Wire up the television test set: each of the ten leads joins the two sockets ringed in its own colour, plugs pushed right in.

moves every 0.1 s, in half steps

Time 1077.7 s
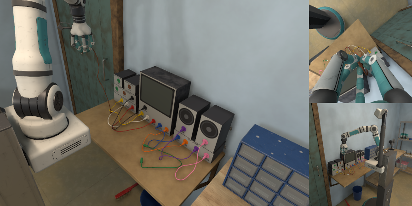C533 R412593521500600509572494569015t500484643i509497646m508511645r489513645l487495646e414507415

R556476527506494497500
R556476527506494497500
R558476525506496497500
R558476525506498497500
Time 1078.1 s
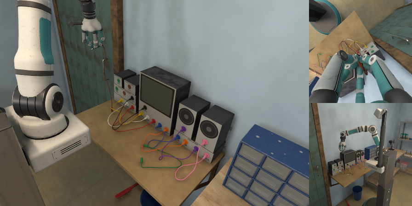C533 R425588527501599513569490571015t500484643i509497646m508511645r489513645l487495646e417508419

R556478527
R555480528504500499500i474505480m481486485
R550482526506498497500
R543484522504500496500
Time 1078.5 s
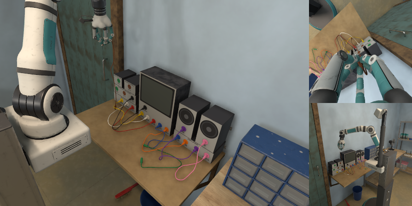C533 R437584534503599516568487572015t500484643i509496646m508511645r489513645l487495646e420510423

R534486515503500497500
R521490507504500499500
R510494502
hold
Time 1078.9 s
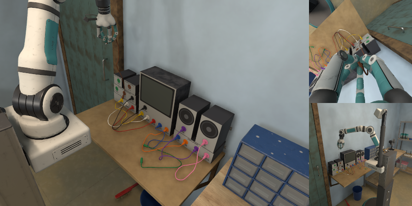C533 R441583537503598517568485571015t500484643i509496646m508511645r489513645l487495646e421511425

hold
R500498497
hold
hold
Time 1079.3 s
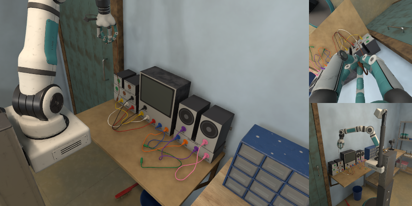C533 R441583537504598517568485571015t500484643i509496646m508511645r489513645l487495646e421511426

Rt500515490m480487484r519482483l529507477
hold
hold
hold
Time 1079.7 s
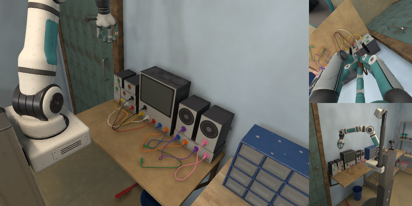C533 R441583537504598517569485571015t500484643i509496646m508511645r489513645l487495646e421511425

hold
R500496494
hold
hold
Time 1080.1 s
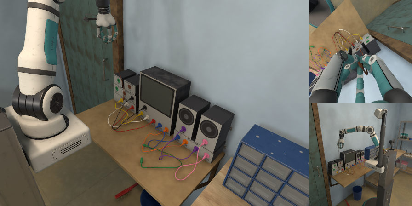C533 R441583537504598517568485571015t500484643i509496646m508511645r489513645l487495646e421511425

hold
hold
hold
hold
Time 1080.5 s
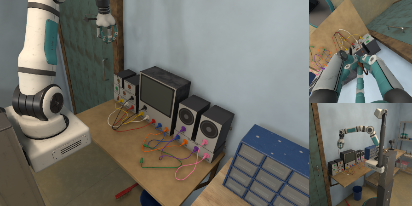C533 R441583537504598517569485571015t500484643i509496646m508511645r489513645l487495646e421511425

hold
hold
hold
hold
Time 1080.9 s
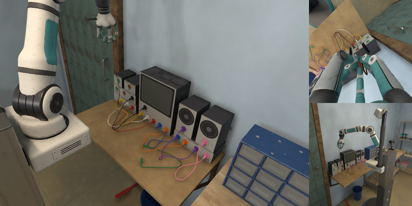C533 R441583537504598517569485571015t500484643i509496646m508511645r489513645l487495646e421511425

hold
hold
hold
hold
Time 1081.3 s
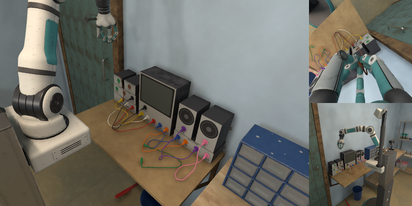C533 R441583537504598517569485571015t500484643i509496646m508511645r489513645l487495646e421511425

hold
hold
Ri474504480m480487485l530508477
hold
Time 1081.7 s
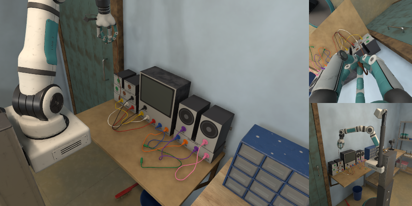C533 R441583537504598517569485571015t500484643i509496646m508511645r489513645l487495646e421511425

hold
hold
hold
hold
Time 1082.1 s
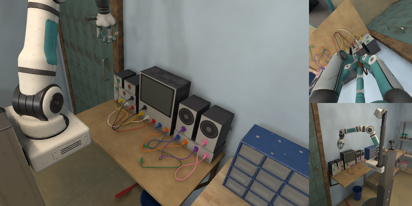C533 R441583537504598517569485571015t500484643i509496646m508511645r489513645l487495646e421511425

hold
hold
hold
hold
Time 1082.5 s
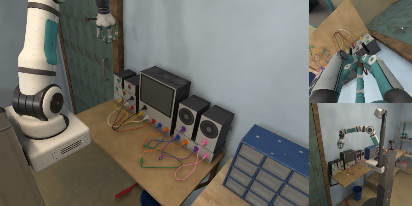C533 R441583537504598517569485571015t500484643i509496646m508511645r489513645l487495646e421511425

hold
hold
hold
hold
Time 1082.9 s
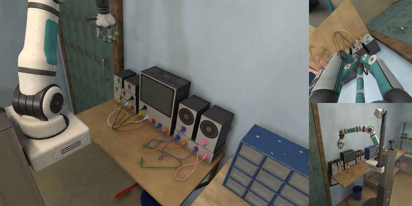C533 R441583537504598517569485571015t500484643i509496646m508511645r489513645l487495646e421511425

hold
hold
hold
hold
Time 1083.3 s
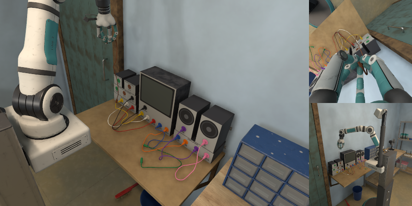C533 R441583537504598517569485571015t500484643i509496646m508511645r489513645l487495646e421511425

hold
hold
hold
hold
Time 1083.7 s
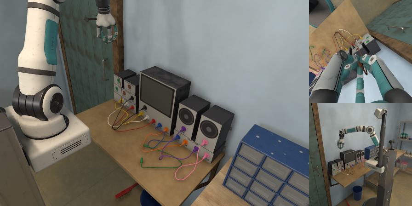C533 R441583537504598517569485571015t500484643i509496646m508511645r489513645l487495646e421511425

Rt499516490i474504481m480488486r519483484l530508476
hold
hold
hold
